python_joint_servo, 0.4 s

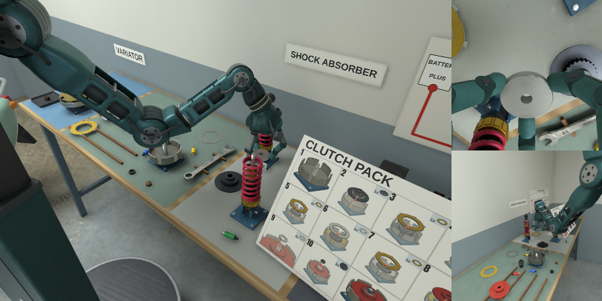R joints 52 33 89 -18 -86 -157, 373 -428 911, 0 0 -100, -18 98 0, 45, tips 0 -31 151, 27 15 152, -27 16 151. Torso joints 663. Base. Camera -305 -619 1442, 73 33 -60, 41 -91 0
arm.servo_j([0.906, 0.577, 1.561, -0.308, -1.504, -2.737])
arm.gripper.move(0.045)
arm.move_thumb(0.000, -0.031, 0.151)
arm.move_index(0.027, 0.015, 0.152)
arm.move_middle(-0.027, 0.016, 0.151)
torso.move(0.663)
base.move(0.000, 0.000, 0.000)

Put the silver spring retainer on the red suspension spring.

arm.servo_j([0.906, 0.576, 1.559, -0.308, -1.502, -2.736])
arm.gripper.move(0.030)
arm.move_thumb(0.000, -0.014, 0.144)
arm.move_index(0.004, 0.001, 0.141)
arm.move_middle(-0.004, 0.001, 0.140)
torso.move(0.690)
